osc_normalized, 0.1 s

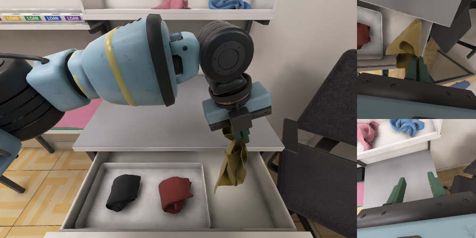R 689 -230 574, 71 0 -71, 0 -100 0, 50. L 465 -146 266, 0 -41 -91, 0 -91 41, 4. Base. Head 0 42. Camera 241 0 525, 74 0 -67, 0 -100 0

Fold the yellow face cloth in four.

[0.000, 0.000, 0.000, 0.000, 0.000, 0.000, 0.09, 0.016, 0.046, 0.103, 0.024, 0.001, 0.000, 0.88, 0.000, 0.000, 0.000, 0.000, 0.000]
